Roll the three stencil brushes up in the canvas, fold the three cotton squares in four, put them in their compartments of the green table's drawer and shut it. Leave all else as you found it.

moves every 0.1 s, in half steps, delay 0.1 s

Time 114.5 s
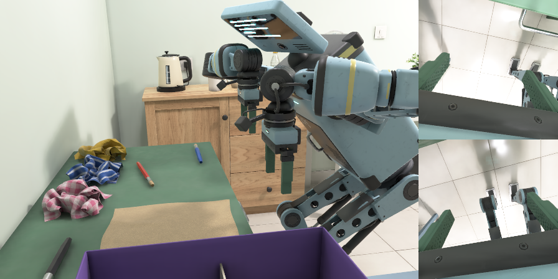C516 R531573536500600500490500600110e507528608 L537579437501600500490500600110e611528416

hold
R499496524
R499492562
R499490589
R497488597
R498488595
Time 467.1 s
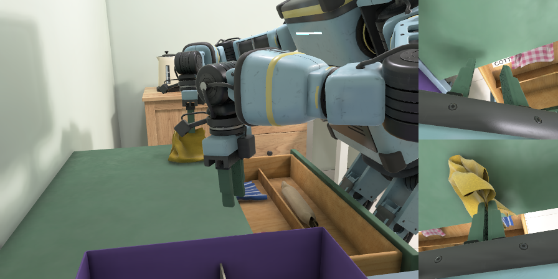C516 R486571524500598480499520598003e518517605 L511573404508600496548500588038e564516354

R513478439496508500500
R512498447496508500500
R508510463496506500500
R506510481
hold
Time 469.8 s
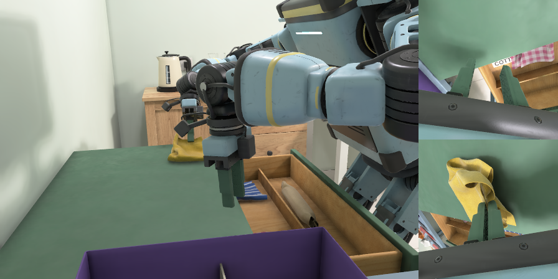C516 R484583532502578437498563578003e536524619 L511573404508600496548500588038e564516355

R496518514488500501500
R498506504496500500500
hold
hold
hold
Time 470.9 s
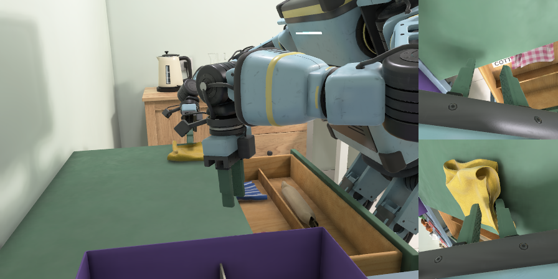C516 R484586534501572431498569572031e539527620 L511573404508600496548500588038e564516355

R500492498
R498494514508500499500
R498496534516500500500
R498490534520500500500e497472510
R499484524522500500503
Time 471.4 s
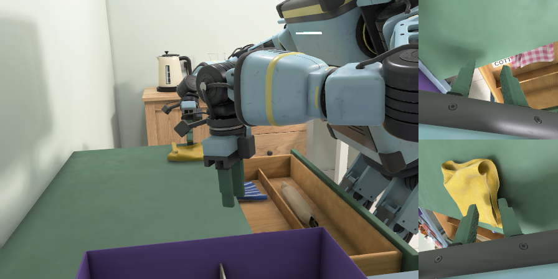C516 R483584538501577437498563577031e539525621 L511573404508600496548500588038e564516355

R498480518522500500500
R500480514524500501500
R500480502526500499500
R500478484526498499503
R501478476528498501500
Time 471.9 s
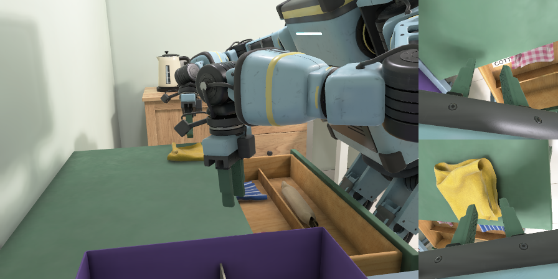C516 R483578540501590457498543590037e533519619 L511573404508600496548500588038e564516354

R501478476528500501500
R501478476528500499500
R500478478526500499500
R500486486516500500500
R498496496506500501500
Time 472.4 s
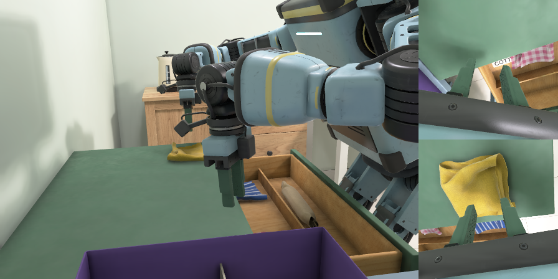C516 R483573534501598478498522598037e524517612 L511573404508600496548500588038e564516355

hold
hold
R502504478506498501503
R503508456514498502500
R502508446516498500500
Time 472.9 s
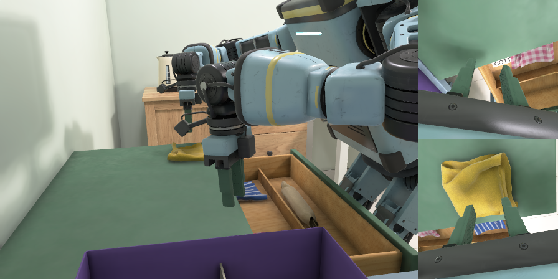C516 R483574530500599484497516599040e519518606 L511573404508600496548500588038e564516354

R502510446516498500500
R503522434520496500500e453506420
R502532426522496502500e450508404
R503540438520496502500
R502544460516496502500
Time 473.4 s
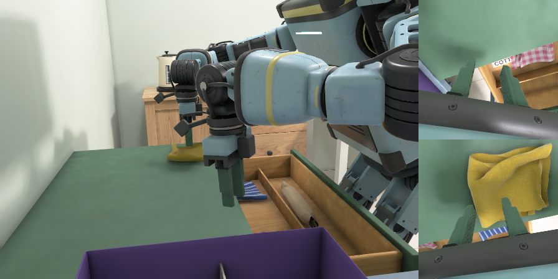C516 R484581513500600502494498600040e507521584 L511574404508600496548500588038e564516355

R502542482508496501500
R501538494
R500526500
R500516500
R500512500
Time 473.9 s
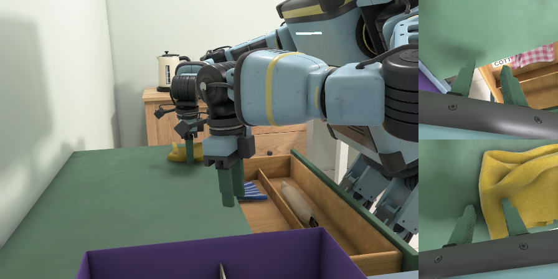C516 R484589510499600506492494600040e507525579 L511573404508600496548500588038e564516355

R500512500
hold
hold
R500502504502500500495
R499502506502500500489
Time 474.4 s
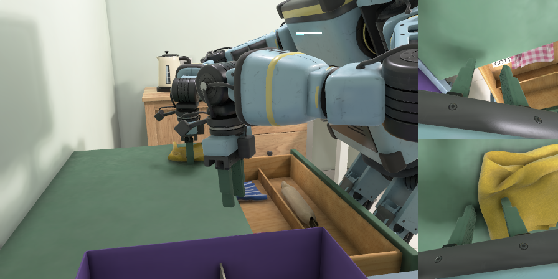C516 R484591510499600505492495600039e507526579 L511573404508600496548500588038e564516355

R499502508
R499502508502500500493
R499502508504500500500
R499502508506500501494
R499502508
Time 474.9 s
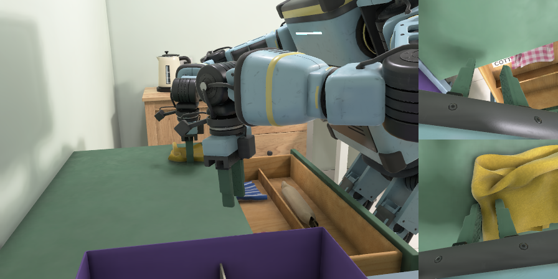C516 R484591512499600508492492599017e507525580 L511573404508600496548500588038e564516355

R499502506506500499494
R499502508508500499500
R501502508508500501496
R499502508508502501500
R499502506508500501500
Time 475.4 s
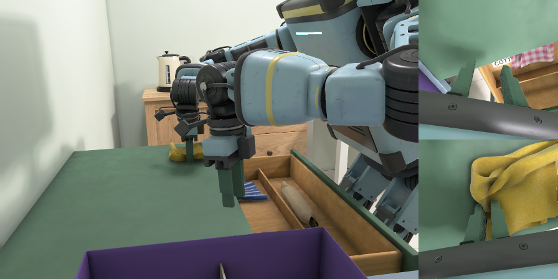C516 R484590514499599514492486599010e507525578 L511573404508600496548500588038e564516355

R500502504506500501500
hold
hold
R500502504502500500495
hold
hold
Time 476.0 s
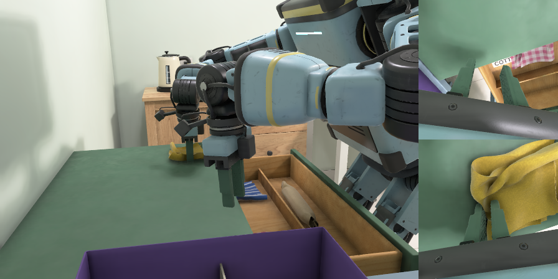C516 R484590514498599517492483598010e506525577 L511573404508600496548500588038e564516355

hold
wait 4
R500478504494500499500
R501454508488500499500
R501444512486500498500e506470539
R503448512488500499500
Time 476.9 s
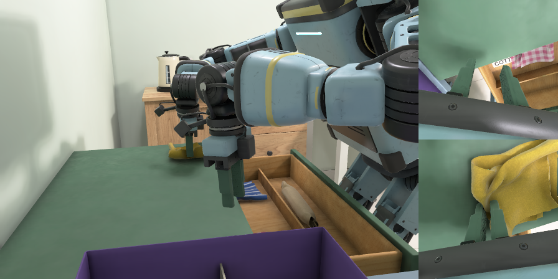C516 R484586515498599513492487599008e507523581 L511573404508600496548500588038e564516355

R501448512488500499500
R500450514488500497500
R502448514492500497500
R504448515494498499500
R505448513496498500500
